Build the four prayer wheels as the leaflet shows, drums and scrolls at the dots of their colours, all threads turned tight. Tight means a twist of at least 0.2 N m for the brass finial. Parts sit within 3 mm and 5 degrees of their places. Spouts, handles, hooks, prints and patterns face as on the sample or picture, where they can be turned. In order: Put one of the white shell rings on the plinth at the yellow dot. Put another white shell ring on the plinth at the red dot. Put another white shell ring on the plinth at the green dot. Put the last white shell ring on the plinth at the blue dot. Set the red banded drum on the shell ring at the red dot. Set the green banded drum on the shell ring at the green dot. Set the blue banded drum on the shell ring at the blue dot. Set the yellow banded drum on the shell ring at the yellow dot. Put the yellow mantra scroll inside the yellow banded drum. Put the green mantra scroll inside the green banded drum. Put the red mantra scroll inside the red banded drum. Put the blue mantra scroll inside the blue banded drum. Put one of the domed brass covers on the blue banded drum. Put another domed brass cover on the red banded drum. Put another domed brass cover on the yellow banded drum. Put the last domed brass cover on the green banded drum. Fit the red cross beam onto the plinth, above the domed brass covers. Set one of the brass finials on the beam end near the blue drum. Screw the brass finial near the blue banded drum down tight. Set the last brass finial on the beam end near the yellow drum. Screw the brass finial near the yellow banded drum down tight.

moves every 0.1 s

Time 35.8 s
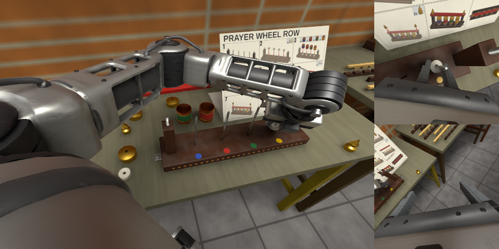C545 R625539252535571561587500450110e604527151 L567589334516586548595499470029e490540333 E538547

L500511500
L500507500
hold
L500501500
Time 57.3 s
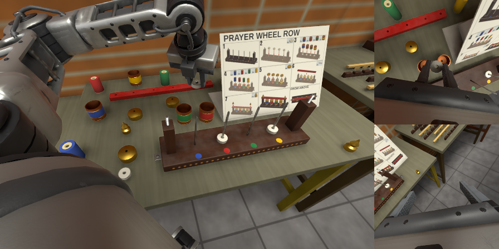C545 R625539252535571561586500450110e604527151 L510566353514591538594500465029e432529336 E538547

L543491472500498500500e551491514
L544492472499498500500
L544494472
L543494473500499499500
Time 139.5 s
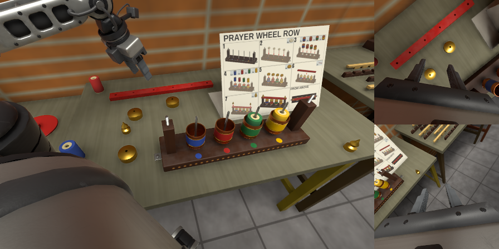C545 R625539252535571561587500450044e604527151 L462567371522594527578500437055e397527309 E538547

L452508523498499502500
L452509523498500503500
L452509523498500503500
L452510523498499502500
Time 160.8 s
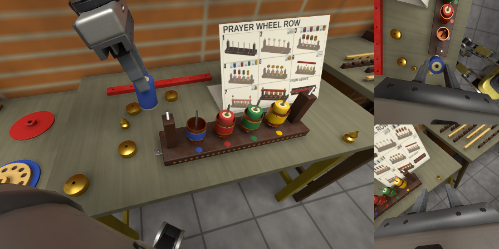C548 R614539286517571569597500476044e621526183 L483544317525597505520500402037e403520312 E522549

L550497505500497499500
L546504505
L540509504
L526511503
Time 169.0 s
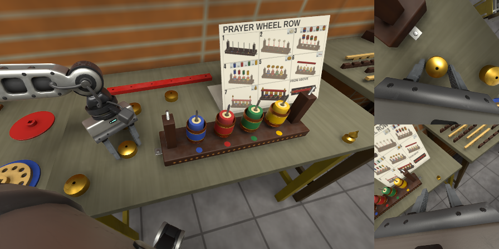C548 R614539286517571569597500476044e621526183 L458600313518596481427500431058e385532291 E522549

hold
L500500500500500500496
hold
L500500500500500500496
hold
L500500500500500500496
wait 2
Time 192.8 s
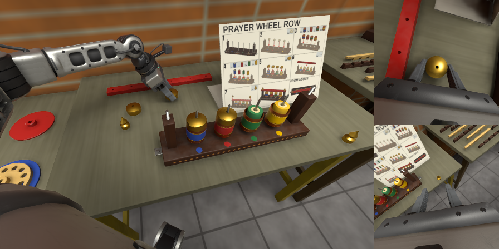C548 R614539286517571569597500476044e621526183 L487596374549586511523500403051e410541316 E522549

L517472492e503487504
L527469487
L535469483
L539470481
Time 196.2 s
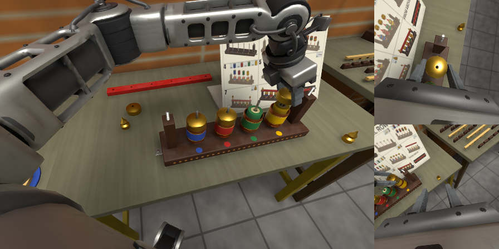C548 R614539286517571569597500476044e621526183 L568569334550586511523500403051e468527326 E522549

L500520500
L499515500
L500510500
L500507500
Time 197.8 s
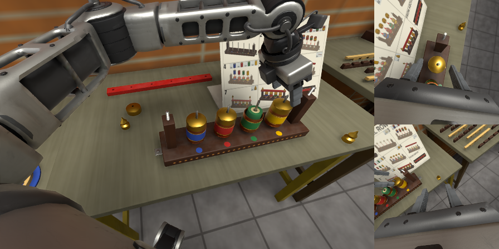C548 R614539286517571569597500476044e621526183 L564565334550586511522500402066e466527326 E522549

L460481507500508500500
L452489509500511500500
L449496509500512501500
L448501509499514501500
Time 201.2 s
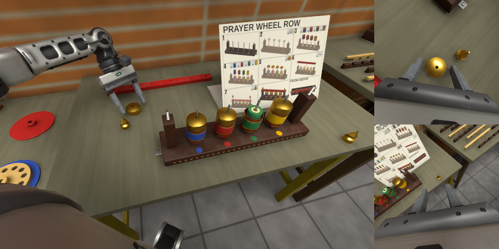C548 R614539286517571569597500476044e621526183 L454597355534586463428500431069e403540311 E522549

L499509500
L499506500
L500503500
hold
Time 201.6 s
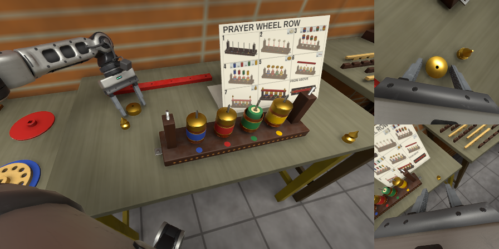C548 R614539286517571569597500476044e621526183 L454599355534587464427500431069e403541311 E522549

hold
L500500500500500500496
hold
L500500500500500500496
hold
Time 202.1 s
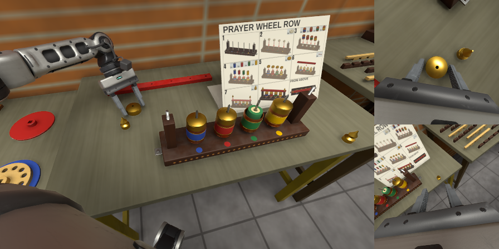C548 R614539286517571569597500476044e621526183 L454599355534587464427500431061e403541311 E522549

L500500500500500500496
hold
L500500500500500500496
hold
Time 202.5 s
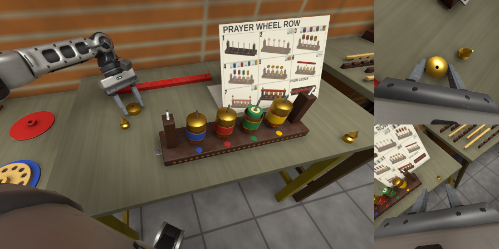C548 R614539286517571569597500476044e621526183 L454600355534587464427500431053e403541311 E522549

L500500500500500500496
hold
L500500500500500500496
hold
L500500500500500500496
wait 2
L500493500
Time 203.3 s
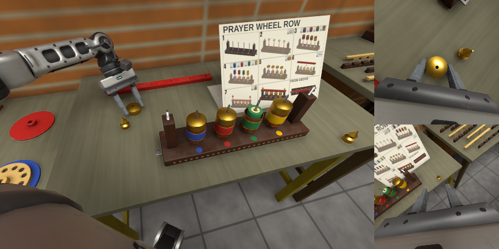C548 R614539286517571569597500476044e621526183 L454600355534587464427500431050e403541311 E522549

L502484500
L509471498500498500500
L518463495500495500500
L531462491500491500500
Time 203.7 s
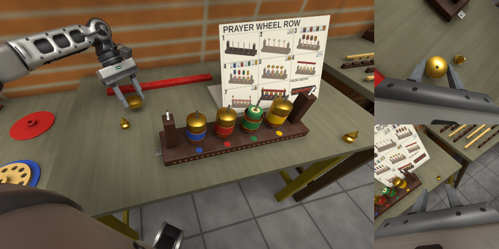C548 R614539286517571569597500476044e621526183 L458588354536587466430500429050e402537311 E522549

L540466489499487499500
L546471488500484499500
L548475487500483500500
L549478487499482500500e509493508
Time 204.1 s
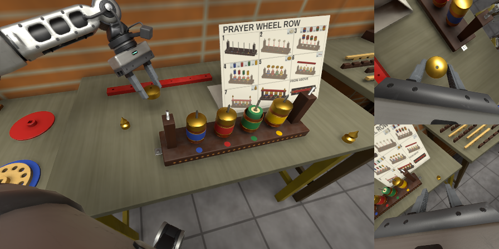C548 R614539286517571569597500476044e621526183 L477575349542587474448500415050e403535312 E522549

L549480488499481499500e511493509
L549482487500481499500e513494510
L548484487500480499500
L548486487500480500500
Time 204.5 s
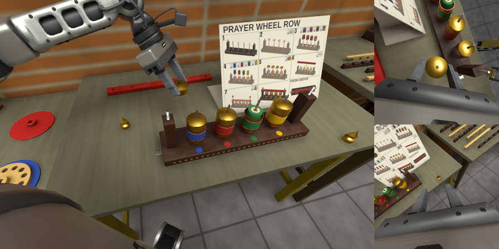C548 R615539286517571569597500476044e621526183 L499567343548587487474500403050e410532316 E522549

L549487488500481500500
L551488487500481499500
L551489486500481499500
L551490486500482500500
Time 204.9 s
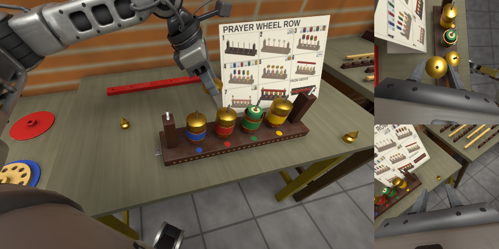C548 R614539286517571569597500476044e621526183 L521562337550587502502501400050e424529324 E522549

L551492486499484500500e547486513
L549496486499487499500
L544499488500490499500
L531501491
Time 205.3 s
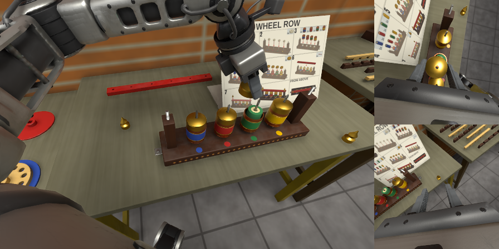C548 R614539286517571569597500476044e621526183 L542560331549587511522500402050e444524328 E522549

L517503495
L508502498
L504501499
hold
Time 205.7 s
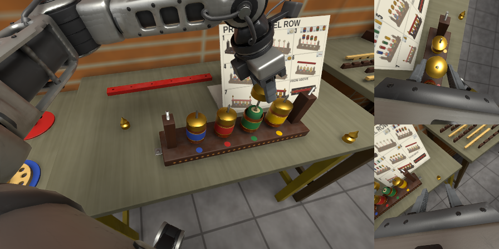C548 R614539286517571569597500476044e621526183 L548561329549586512523500403050e450524328 E522549

hold
hold
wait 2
L499503499
L499506498
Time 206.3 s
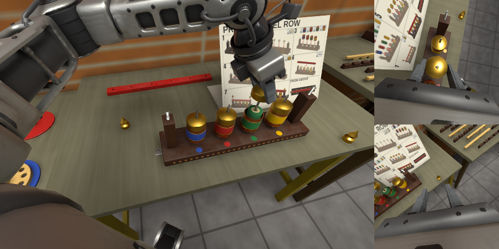C548 R614539286517571569597500476044e621526183 L547562329549586512523500403050e449525328 E522549

L500508499
L500509500
L500510500
L500511500
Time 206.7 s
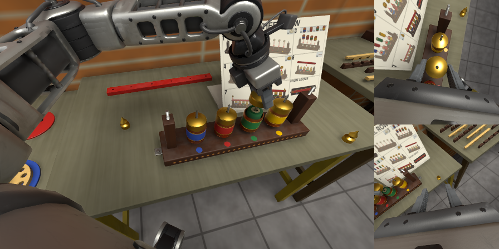C548 R614539286517571569597500476044e621526183 L547566329549586512523500403050e449527328 E522549

L500516500
L500521500
L500519500
L500515500
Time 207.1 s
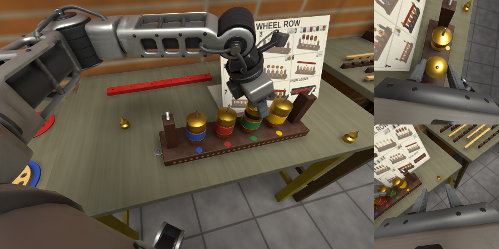C548 R614539286517571569597500476044e621526183 L547574329549586512523500403050e449531328 E522549

L500510500
L500506500
L500503500
hold
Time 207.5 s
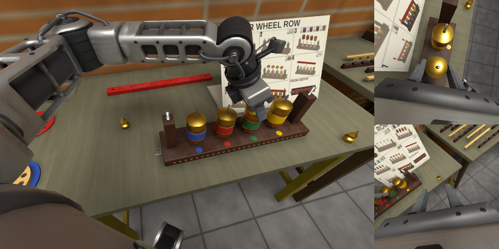C548 R614539286517571569597500476044e621526183 L547576329549586512523500403050e449532328 E522549

hold
L500500500499500500515
hold
L500500500500500500500
hold
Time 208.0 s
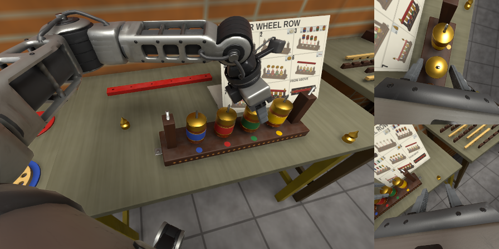C548 R614539286517571569597500476044e621526183 L547576329549586511523499403065e449532328 E522549

L500496500
L500489500
L498480501
L495472504
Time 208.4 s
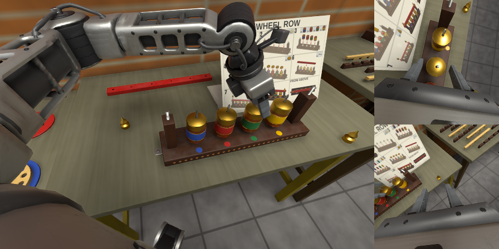C548 R614539286517571569597500476044e621526183 L547570329549586511523499403065e448530328 E522549

L486473513500500501500
L473482525499500502500
L463493533499500503497
L459502536499500504500
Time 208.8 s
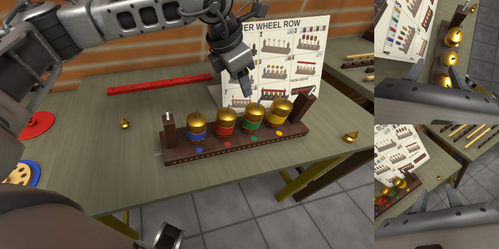C548 R614539286517571569597500476044e621526183 L534563341546588510523499403062e440527328 E522549

L459509537499499505497e474500495
L459513537499499505500
L460514536499500505496
L460516536499500505500
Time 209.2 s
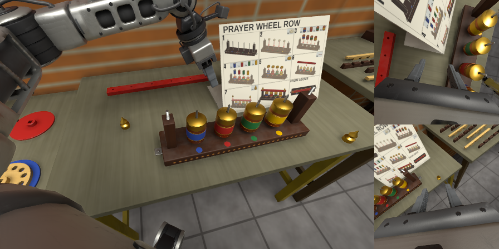C548 R614539286517571569597500476044e621526183 L517569357540591509523499403055e429528325 E522549

L460517536499500505500
L460519535499499505500
L460520535499499506500
L460520535499500506500
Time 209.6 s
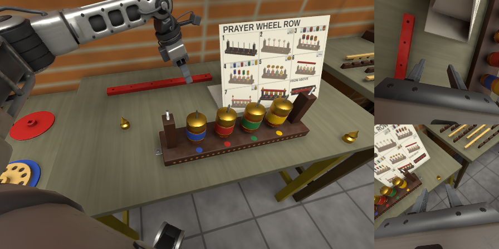C548 R614539286517571569597500476044e621526183 L499577373532594507524499403055e425531324 E522549

L461520535500500505497
L461521534500500504500
L463521533500500504500
L466521531499500503500
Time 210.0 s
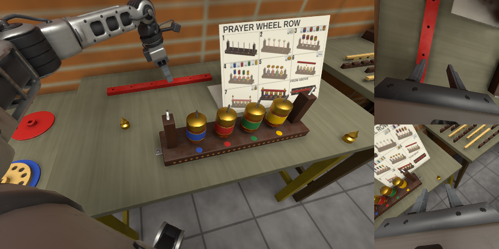C548 R614539286517571569597500476044e621526183 L482586388527596506524500403052e426534324 E522549

L473517525500500502500
L482511516
L491506509
L496502505
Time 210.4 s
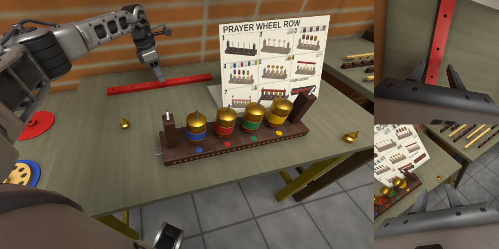C548 R614539286517571569597500476044e621526183 L475591394526596506524500403052e430535325 E522549

hold
L500500501
hold
hold
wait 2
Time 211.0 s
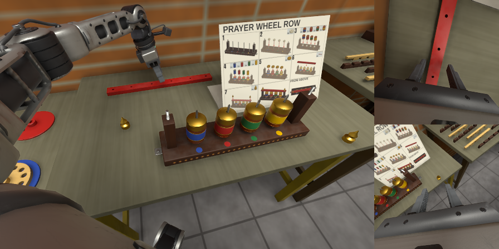C548 R614539286517571569597500476044e621526183 L475591394525596506524500403052e430536325 E522549

L500506500
L500513501500499500500
L501517501
L500517500
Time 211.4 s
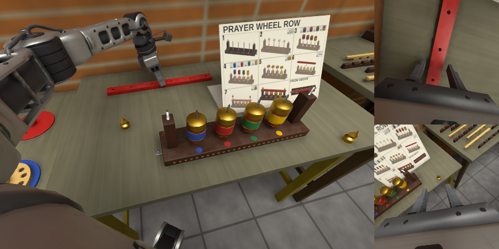C548 R614539286517571569597500476044e621526183 L475597395525596507525500403052e431538325 E522549

L500514500
L500509500
L500505500
L500501500
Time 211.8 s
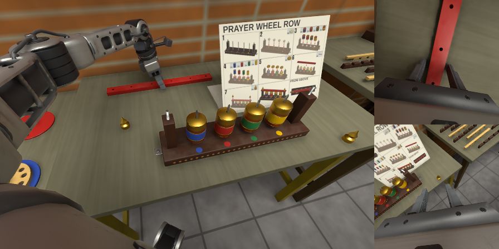C548 R614539286517571569597500476044e621526183 L475600395525596507525500403052e432540325 E522549

hold
L500499500500500500460
L500500500500500500460
L500500500500500500460
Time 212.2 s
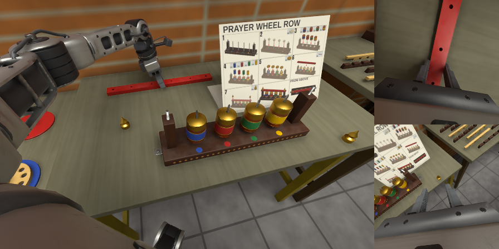C548 R614539286517571569597500476044e621526183 L475600395525596507525500403034e432539325 E522549

L500500500500500500490
L500500500500500500490
L500500500500500500490
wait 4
L500494500
L499487499
L492481492
L483478483
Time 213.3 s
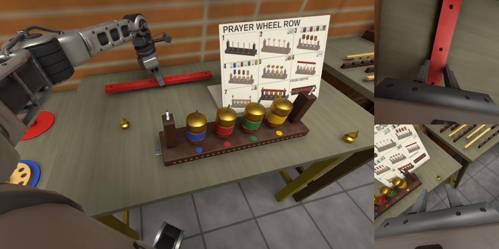C548 R615539286517571569597500476044e621526183 L474595393525597507525500403034e428537325 E522549

L476473475
L475469468
L479467462e457484477
L484467458
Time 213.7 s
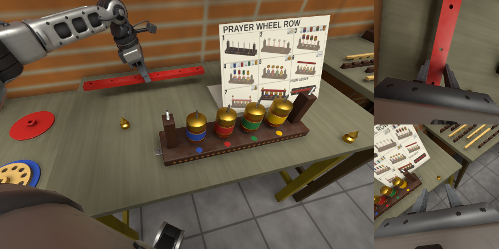C548 R614539286517571569597500476044e621526183 L464583380525596507525501403034e409532316 E522549

L490469455
L497470454499501500500
L506472454
L513474454
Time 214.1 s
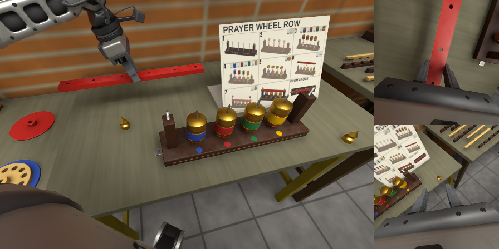C548 R614539286517571569597500476044e621526183 L462570360525597507525501403034e397528307 E522549

L520477454
L527480456
L533483459
L538485462
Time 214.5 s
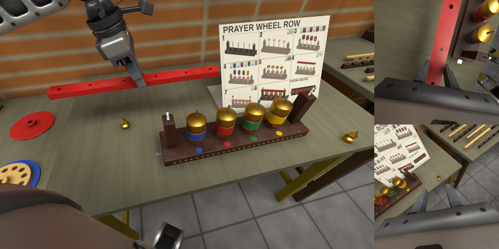C548 R614539286517571569597500476044e621526183 L473561341525597507525501403034e396526306 E522549

L542487466e523490520
L545490470e528488523
L548492475
L551494479
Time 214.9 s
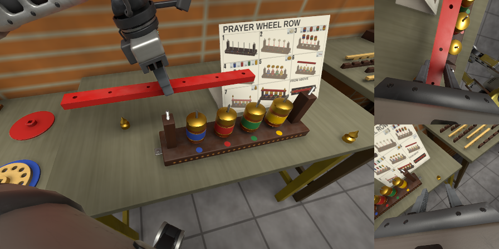C548 R614539286517571569597500476044e621526183 L492556327525597506524500403034e409522316 E522549

L553496485
L554498490
L554500496500501499500
L554502501
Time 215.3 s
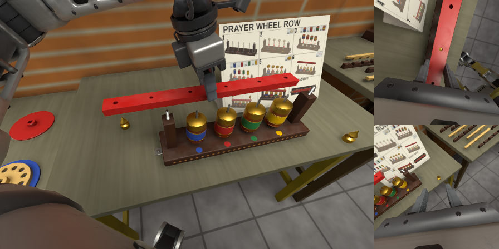C548 R614539286517571569597500476044e621526183 L516556322525597506524500403034e432519325 E522549

L550503506
L544503510
L531503510e529497501
L518502507
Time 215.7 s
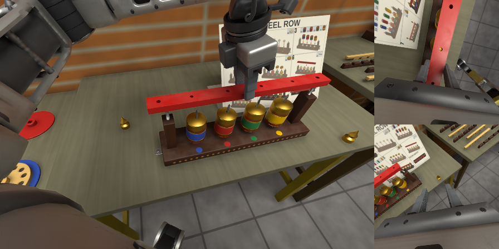C548 R614539286517571569597500476044e621526183 L535557325525597506524500403034e450518328 E522549

L508500505
L503500503
hold
L500499500
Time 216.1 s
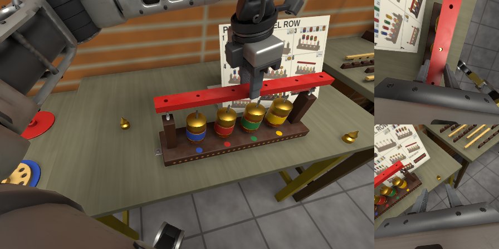C548 R614539286517571569597500476044e621526183 L537558327525597506524500403034e452518327 E522549

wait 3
L500501500
L500503500
L500505499
L500506499
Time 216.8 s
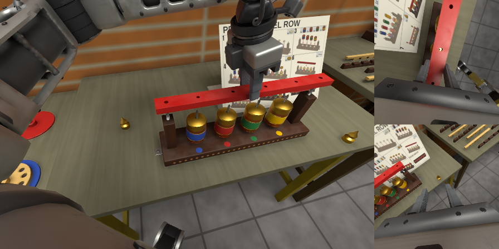C548 R614539286517571569597500476044e621526183 L537559326525597506523500403034e452518328 E522549

L500507500
L499507501
L499506500
L500504500
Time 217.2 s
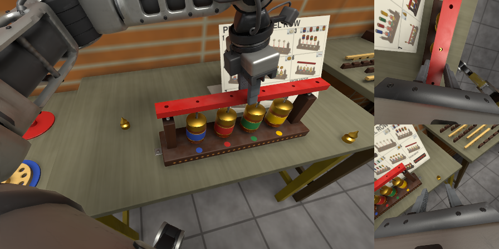C548 R614539286517571569597500476044e621526183 L537562326525597506523500403034e452520328 E522549

L500502500
hold
hold
hold
L500503500
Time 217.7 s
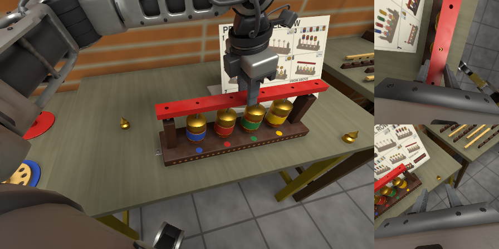C548 R614539286517571569597500476044e621526183 L537563326525597506524500403034e452520328 E522549

L500507500
L500509500
L500509500
L500507500
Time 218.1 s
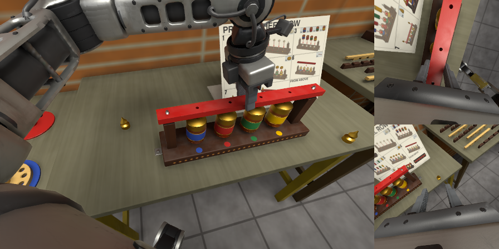C548 R614539286517571569597500476044e621526183 L537567326525597506524500403034e451522328 E522549

L500504500
L500502500
hold
hold
L500501499500500500514
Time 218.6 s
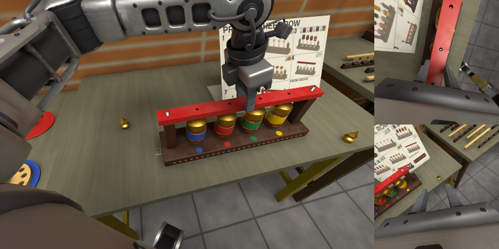C548 R614539286517571569597500476044e621526183 L537568327525597506524500403034e451523328 E522549

hold
L500500500
hold
L500496500
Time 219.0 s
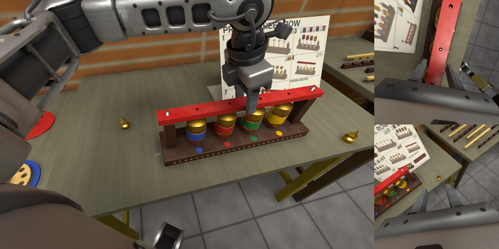C548 R614539286517571569597500476044e621526183 L537568326525597506524500403048e452523328 E522549

L500490500
L500484501
L499481504
L493483508500498500500
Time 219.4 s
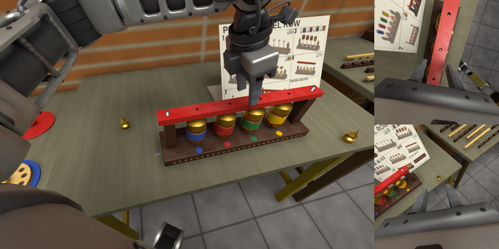C548 R614539286517571569597500476044e621526183 L537561328525597506524500403048e452520328 E522549

L481488512500494500500
L472494514500490500500
L466499514500485500500
L465502512500482500500
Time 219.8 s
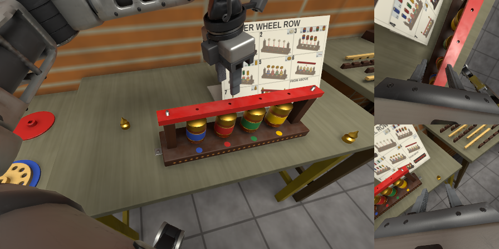C548 R614539286517571569597500476044e621526183 L524559334524596511541500409048e441519327 E522549

L466504510500482500500
L468506508500482501500
L470506507500481501500
L471506506500481500500
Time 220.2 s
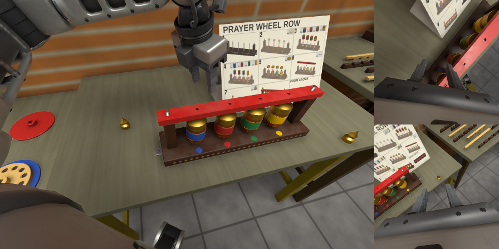C548 R614539286517571569597500476044e621526183 L510561337520596517565500424048e429520325 E522549

L472507505500481500500e477499492
L473507505500482500500
L474506505500482500500
L473507504499481500500
